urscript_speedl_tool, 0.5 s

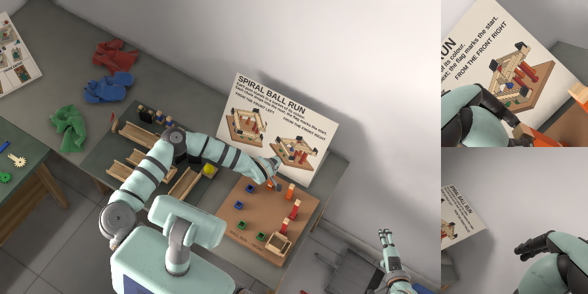R 486 1458 475, 1 82 57, 2 -57 82, 81, tips 13 -10 103, 18 89 104, 3 90 105. L 199 1635 813, 2 100 1, -52 2 -85, 5, tips 13 -26 104, 13 -49 106, 6 -37 53. Base. Camera 2501, 1 87 49, 100 -1 0

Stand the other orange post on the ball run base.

speedl(in_tool([0.000, 0.000, 0.000, 0.00, 0.00, 0.00]), a=5) # right
rq_move(0) # right
set_thumb([0.000, 0.000, 0.000]) # right
set_index([0.000, 0.000, 0.000]) # right
set_middle([0.000, 0.000, 0.000]) # right
speedl(in_tool([-0.001, 0.002, 0.032, 0.02, 0.00, 0.00]), a=5) # left
rq_move(255) # left
set_thumb([0.000, 0.000, 0.000]) # left
set_index([0.000, 0.000, 0.000]) # left
set_middle([0.000, 0.000, 0.000]) # left
set_base([0.000, 0.000, 0.000])
